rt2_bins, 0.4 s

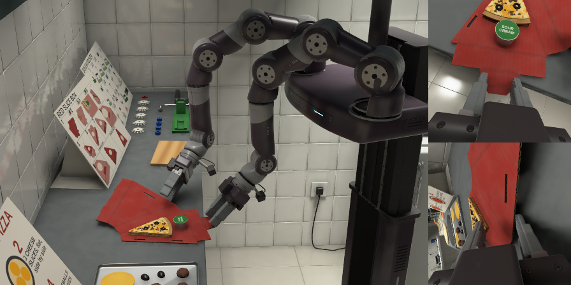R 511 -183 939, 68 46 -58, -25 -60 -76, 50. L 412 -41 922, 67 -7 -74, -10 -100 0, 39. Base. Camera 918 1354 1824, -31 -86 -41, -94 34 0

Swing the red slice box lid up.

0 121 139 142 94 100 162 126 127 128 124 127 118 129 255 128 128 128
